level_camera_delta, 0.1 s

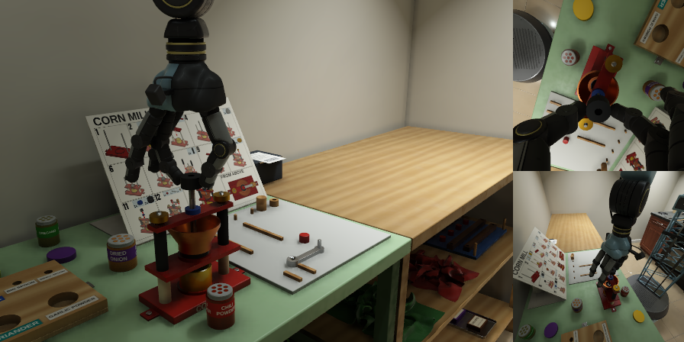R -107 213 722, -1 100 1, -91 -2 40, 31, tips 0 -29 176, 30 95 177, 0 26 178, -30 94 177. Camera 431, 0 28 96, 100 1 0

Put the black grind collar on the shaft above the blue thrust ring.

R500505500500500500485t500506498i500499500m500489497r500500500
